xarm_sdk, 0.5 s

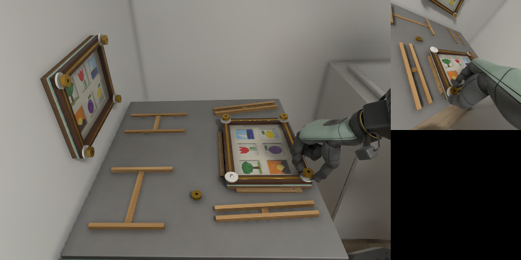R 377 259 836, 2 0 -100, 100 -6 2, 14, tips 19 34 149, 23 80 150, 8 54 84, -14 50 75. Base. Camera 186 765 1306, 63 -52 -58, -66 -75 -4
arm.set_servo_cartesian([377.2, 259.3, 836.2, 178.6, -0.2, 86.6])
arm.set_gripper_position(103)
arm.move_thumb(18.7, 33.8, 149.0)
arm.move_index(22.6, 79.9, 150.0)
arm.move_middle(8.1, 53.9, 84.1)
arm.move_ring(-13.6, 50.3, 74.8)
base.move(0.0, 0.0, 0.0)

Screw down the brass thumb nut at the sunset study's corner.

arm.set_servo_cartesian([377.3, 259.2, 836.2, 178.7, -0.2, 86.6])
arm.set_gripper_position(0)
arm.move_thumb(8.9, 49.6, 148.4)
arm.move_index(34.2, 64.7, 148.2)
arm.move_middle(8.1, 53.9, 83.2)
arm.move_ring(-13.5, 50.3, 74.0)
